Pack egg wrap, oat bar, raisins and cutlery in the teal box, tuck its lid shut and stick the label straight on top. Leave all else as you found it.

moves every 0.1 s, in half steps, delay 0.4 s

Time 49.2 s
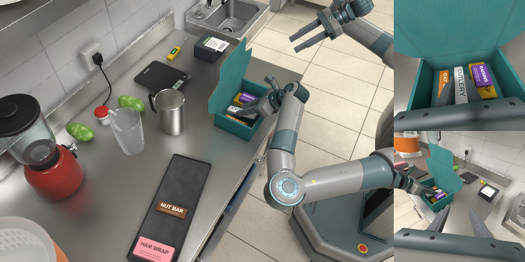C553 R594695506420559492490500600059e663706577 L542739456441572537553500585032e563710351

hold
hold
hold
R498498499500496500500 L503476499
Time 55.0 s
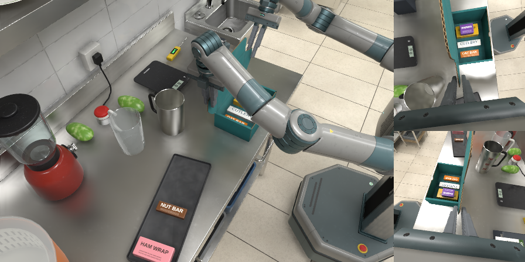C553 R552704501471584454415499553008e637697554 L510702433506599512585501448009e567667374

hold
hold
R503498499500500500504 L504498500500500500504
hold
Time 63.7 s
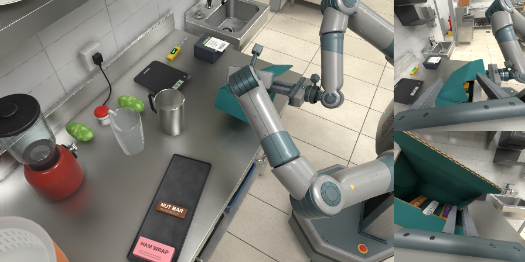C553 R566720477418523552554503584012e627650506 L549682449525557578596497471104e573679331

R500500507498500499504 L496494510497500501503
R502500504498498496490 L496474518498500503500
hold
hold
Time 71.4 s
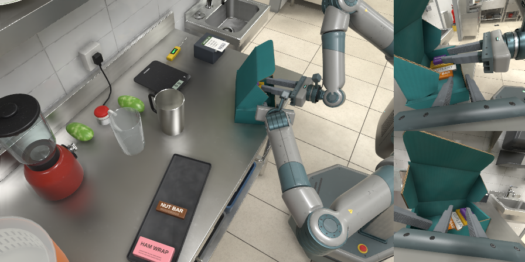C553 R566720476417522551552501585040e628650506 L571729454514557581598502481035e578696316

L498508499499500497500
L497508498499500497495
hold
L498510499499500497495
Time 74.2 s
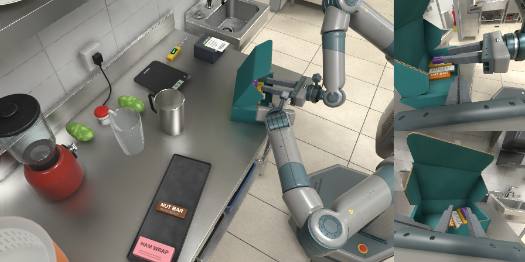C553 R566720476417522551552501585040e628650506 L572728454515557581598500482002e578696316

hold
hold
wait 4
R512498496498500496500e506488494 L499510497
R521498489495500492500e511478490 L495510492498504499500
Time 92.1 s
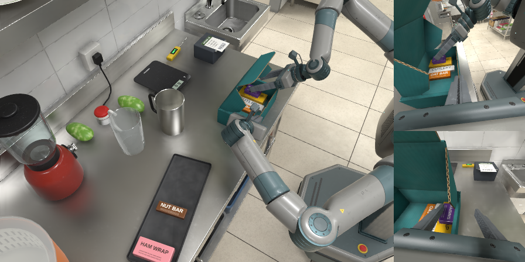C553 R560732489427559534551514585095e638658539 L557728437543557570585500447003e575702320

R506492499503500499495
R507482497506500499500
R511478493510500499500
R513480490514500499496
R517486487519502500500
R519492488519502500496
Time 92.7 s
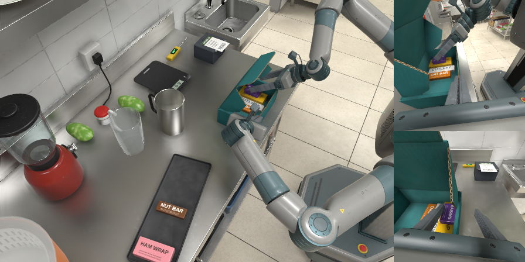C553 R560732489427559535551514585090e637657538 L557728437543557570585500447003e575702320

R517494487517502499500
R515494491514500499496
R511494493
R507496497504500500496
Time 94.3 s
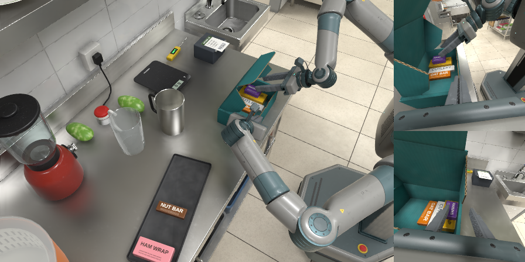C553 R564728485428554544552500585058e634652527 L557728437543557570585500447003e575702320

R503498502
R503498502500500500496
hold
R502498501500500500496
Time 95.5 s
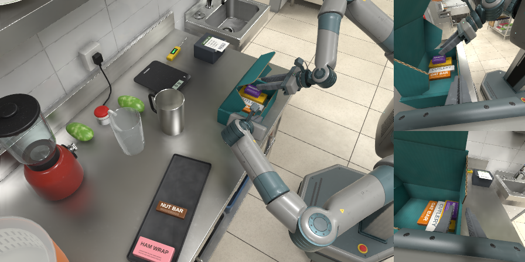C553 R564728485428554544552499586034e634652527 L557728437543557570585500447003e575702320

hold
R503498499500500500496
hold
R502498501500500500496
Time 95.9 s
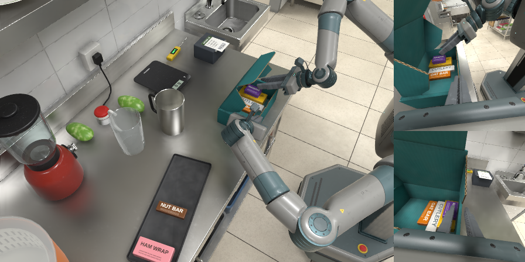C553 R564728486428554544552499585026e634652527 L557728437543557570585500447003e575702320

hold
R503498502499500502496
hold
R503500502500500500496
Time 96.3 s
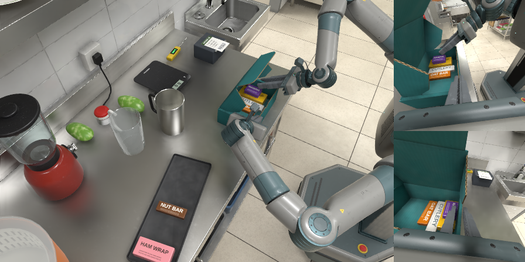C553 R564728485428554544552499586018e634652527 L557728437543557570585500447003e575702320

hold
R503498499500500500497
R503498499
hold
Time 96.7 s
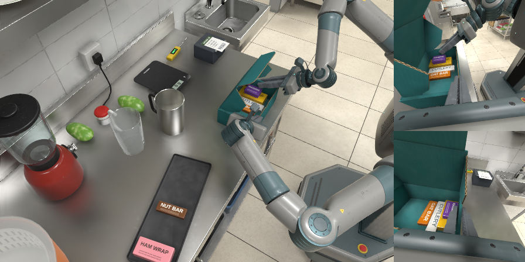C553 R564728486428553544552500585010e634652528 L557728437543557570585500447003e575702320

hold
L503498502500500500513
hold
hold
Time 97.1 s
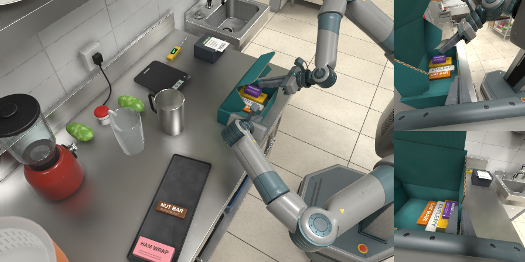C553 R564728486428554544552500585009e634652527 L557728437543557570585500447003e575702320

hold
L501490498
L498472492
L493452484499498502500
L492436479499496502500
L495438481499488502500
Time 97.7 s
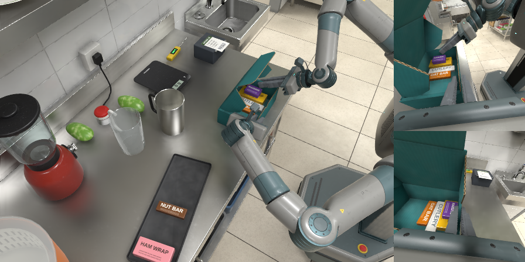C553 R564728486428554544552500585009e634652527 L557728437543557570585500447016e575702320

L501450491497474501500
L507468500494464501500
L510478506494456501500
L510484506494452501500
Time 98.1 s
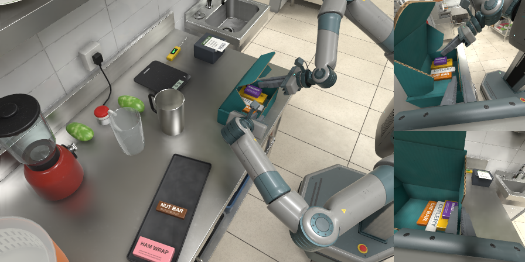C553 R564728486428554544552500585009e634652527 L556721435542557570586500449016e576699319

L512484507494452501500
L513484506494452501500e531476465
L513484506494452501500e529474468
L513486506494450501500e526472474
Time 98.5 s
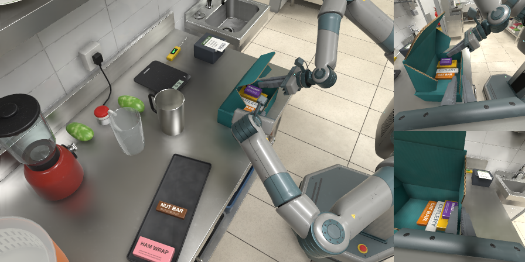C553 R564728485428554544552500585009e634652527 L556717434530559575593500463016e580696314

L511488505494450501500e519470484
L507490507494452501497
L504492509496452500500
L500496512497452498500
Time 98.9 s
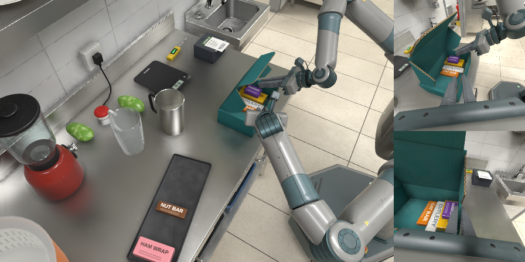C553 R564728486428554544552500585009e634652528 L558714435506562578600500493016e586692306

L498500515495450497500
L495502516495450497496
L495502516495450497500
L494502513497450498500
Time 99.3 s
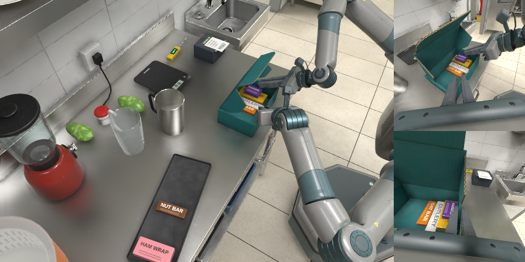C553 R564728486428554544552500585009e634652528 L559713436485565575598500520013e587687306

L494502513497450498500e470458557
L496502514497450498497e467452564
L496504514497452498500
L494504513497452498500
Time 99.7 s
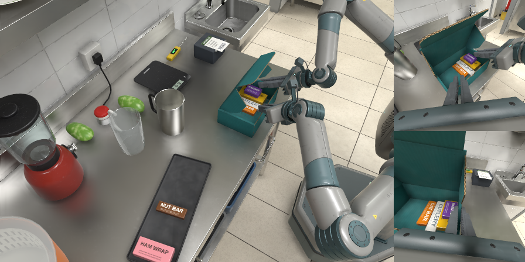C553 R564728486428554544552500585009e634652527 L557714438466567566589500546007e584682312

L492512514497454498500
L482524517497460498500
L472540523498470499500
L463554526498480499500e469514558
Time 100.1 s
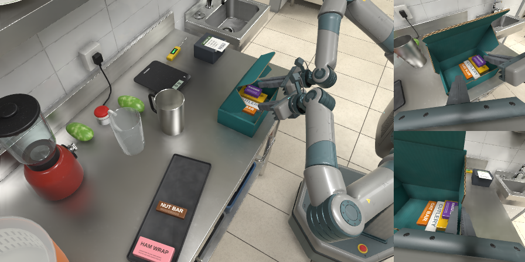C553 R564728486428554544552500585009e634652527 L556715440451569553573500568000e579674323

L457562528500488500500e473526544
L457564528500492500500
L457564528500494500500
L461558525500494500500
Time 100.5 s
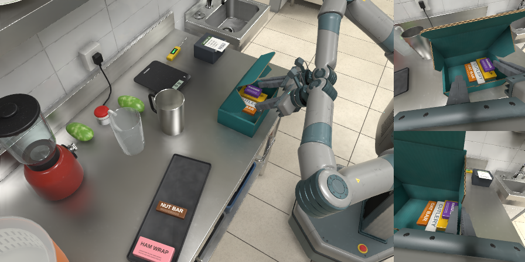C553 R564728486428554544552500585009e634652527 L553719443442570541557500582000e573672334

L466548521
L472540518
L478534517
L480530514
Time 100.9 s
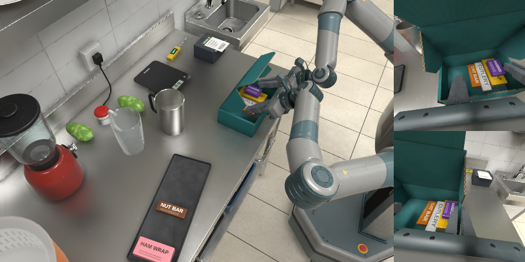C553 R564728485428554544552500585009e634652527 L545730448440571537553500585000e569677340

L483528513e492516516
L487520510
L493512507
hold
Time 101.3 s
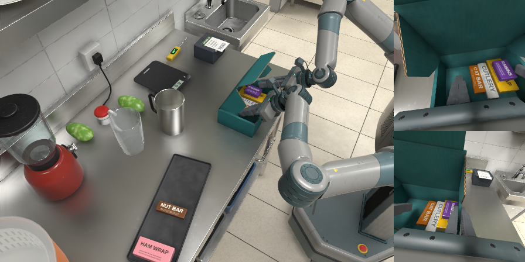C553 R564728485428554544552500585009e634652527 L541736450440571536552500586000e568681343

hold
hold
R503496499503500499500 L502496501502500501500
R501492498 L502496501503500499500
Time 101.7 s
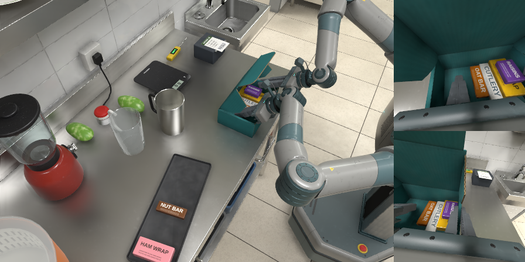C553 R564728485428553544552500585009e634652527 L538740452440571536552500586000e567683344

R499484497507500497500 L503494499507500497500
R499476494508500495500 L501492498508500495500
R498468492511500493500 L501490498511500493500
R497462489514500492500 L501488498514500492500
R495458485518500490500 L502488497518500490500
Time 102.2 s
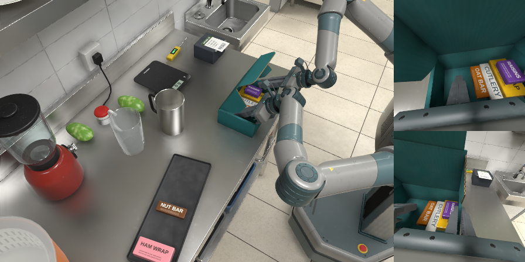C553 R564728485428553545552499585009e634651526 L538740452440571537552499586000e567683344

R493454484521500489500 L500486496519500488500
R492452483522500488500 L500486496522500488500
R491450480522498488500e502468447 L499486494522500488500
R491452480522498488500 L500486496522500488500
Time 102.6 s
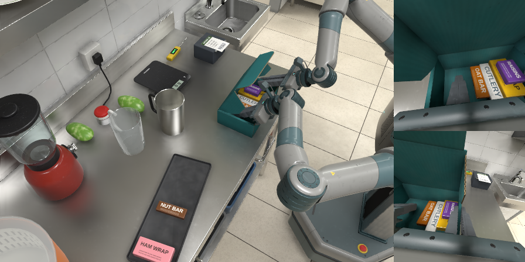C553 R563724484431553548552491585009e634648522 L538739452442570542551492585000e568685339

R490452478521498489500 L498484496522500488500
R490458478520500491500 L500486496519500488500
R489460479518500490500 L499488494518500490500
R492466483517500492500 L499490497517500492500
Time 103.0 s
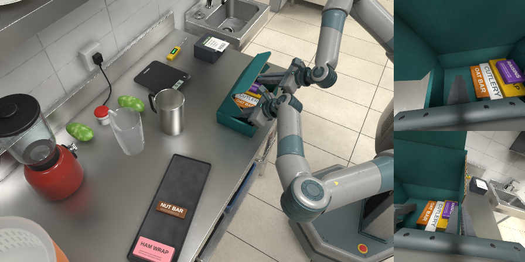C553 R561716481434552554551477583009e635642514 L537738451447569550550478584000e570688332

R492472486513500494500 L499492497514500492500e511508479
R496478488511500497500 L501494498
R498484492507500497500 L501494498507500497500
hold
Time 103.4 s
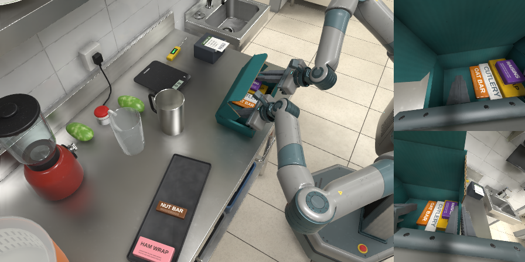C553 R559710477438550560549465580009e635639506 L537736450452566557548466581000e572691327

hold
R504496500502500501500
R503498502
hold
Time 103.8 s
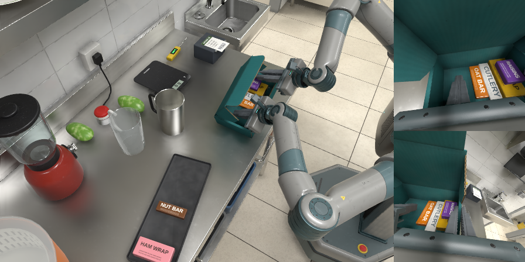C553 R558707475439549562548460578009e634639503 L536735450454565561547460579000e574691324

hold
hold
R501492498504500500500 L504496500501502498500
R499486494508500498500 L503494499505502496500
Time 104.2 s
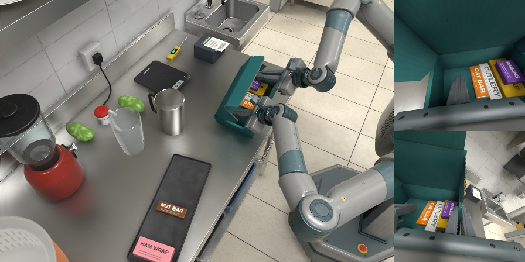C553 R558707475439549563548459578009e634639502 L536735449454564561547459578000e574692324

R496480491509500496500 L501492498508502495500
R496478488512500496500 L501494498509500494500
R496478488512500496500 L501494498509500494500
R496480488512500496500 L501494498509500494500
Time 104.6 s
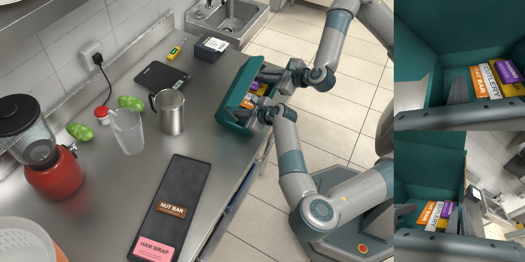C553 R558706475439549563547459578009e634639502 L536735449454564561547459578000e574692324

R496484491 L501494498508500495500
R498488492506500499500 L501494498507500497500
R500490496504500500500
hold
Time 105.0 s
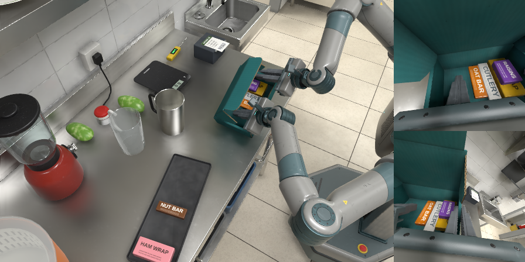C553 R557703473441547566546452575009e634638497 L536734449457563565546453576000e575693321

hold
hold
R504500505499500502500 L503498499499500502500
R505504508496502502500 L504500500498498503500
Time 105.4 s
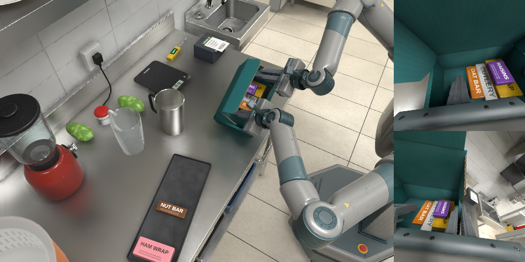C553 R556702472441546567545450574009e634638495 L536734449458562567545450574000e576694320

R509510512492502505500 L503502502494498506500
R511516516490500508500 L506504506489500507500
R515524521487500510500 L505506508485500509500
R518530528482500510500 L508506510481500512500
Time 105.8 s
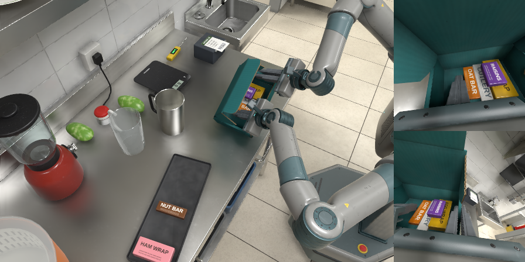C553 R556702472441546567545450574009e634638496 L536734449458561566545451574000e576694320

R520538529478500512500 L508508510478500512500
R521544531477500514500e503516560 L509508508476500513500e481476542
R523550531474500515500e502522562 L508510510474500515500e481474547
R522552530474500515500e502526565 L506510509473500517500
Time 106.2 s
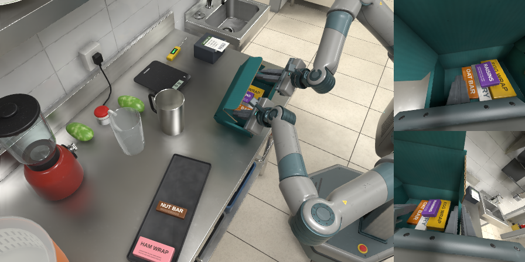C553 R558706475439548564548458577009e634639502 L536735449454564562547458578000e574692323

R520554529473500517500e500532566 L506512509473500517500
R519554526474500515500e496536563 L507512507473500517500
R517552522476500513500e497536559 L507512507474500515500
R515548518478500512500e495538551 L506510506477500514500
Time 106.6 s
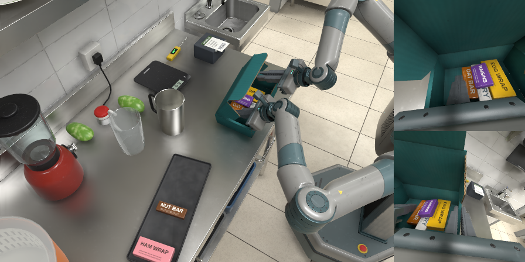C553 R561714480435551556550473582009e635641512 L537737451449568553550473583000e571688331

R512542515481500512500e496534545 L505510503481500512500
R512534512485500509500 L505506503484500511500
R508524510489500507500 L503504502489500507500
R507516507493500503500 L503502502492500505500
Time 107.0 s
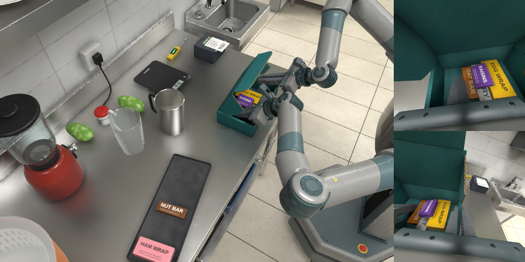C553 R563722483431553550552488585009e635645519 L538739451444570544551488585000e569686337

hold
R503502502498502499500
L503498502497500501500
L503498502
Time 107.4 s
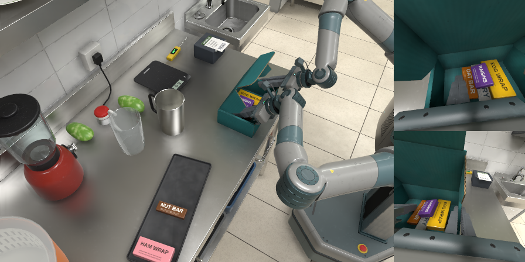C553 R564728485428553545552499585009e634651526 L538740452440570538552499585000e567684343

hold
hold
hold
hold
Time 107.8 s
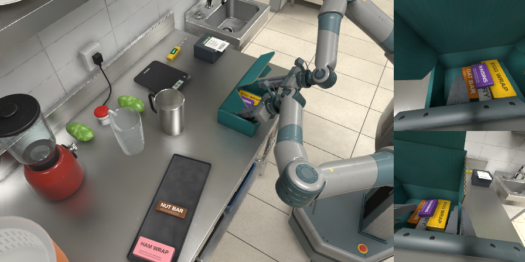C553 R564728485428553545553500585009e634651527 L538741452439571537552500586000e567683344

R503500502
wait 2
R503500502500500500497 L510486492
L518472485
L525458478502502501500
L530452474
L537442471
L544434466e523460467
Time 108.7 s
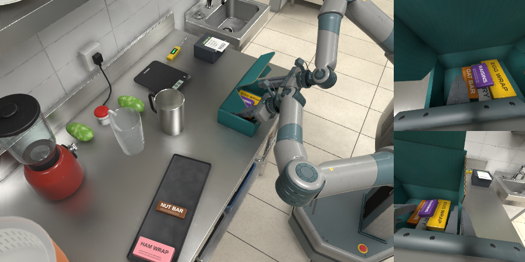C553 R564728485428553545552500585009e634652527 L538740452439571536552500585000e567682343

L553424464
L555420461498500499506
L553420460497502498500
L546422456494504494512
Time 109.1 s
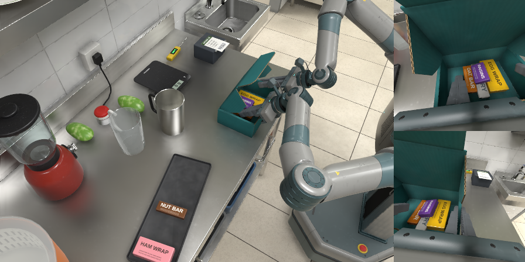C553 R564728486428553545552500585009e634652527 L543732447440570538553500585000e570679338

L528434454487506490500
R503500502498500499517 L510444452483510485521
L495456455480512483500e526478469
L488462458479512480505
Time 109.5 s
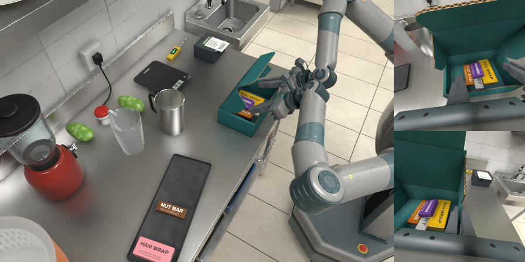C553 R564728486428553545552500585009e634652527 L551720441440571538553500585000e575671332

L484468464483512482500
R502492501 L481474474485510486500
R503478502 L474484493489506491500
R503462502 L469494509
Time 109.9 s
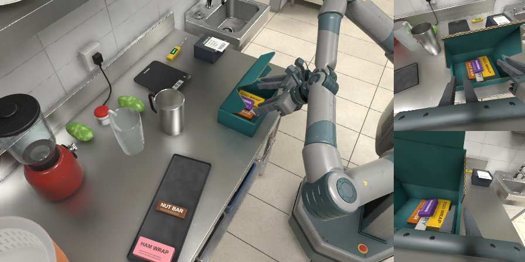C553 R564729486428554544552500585026e634652527 L553711433448578534558503582026e579667326

R507448500501496498500 L464500520
R509440496502492497500e531462507 L462502524
R512440491502488497500e535460508 L464504525
R513442490505488496500e534462509 L464504525502500501497
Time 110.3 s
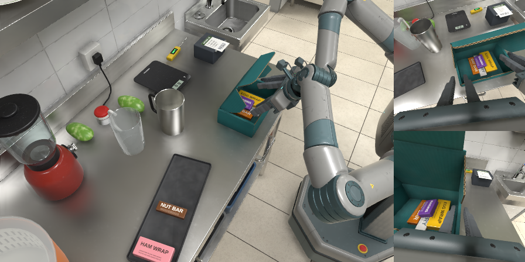C553 R564727486428554544552500585026e635650528 L549707429456585530562505578026e579666327

R515450491503488495500e531472514 L466504524502500501497
R512456491502488497500e526478511 L470502522
R509472496e518486509 L482502515
Re509494505
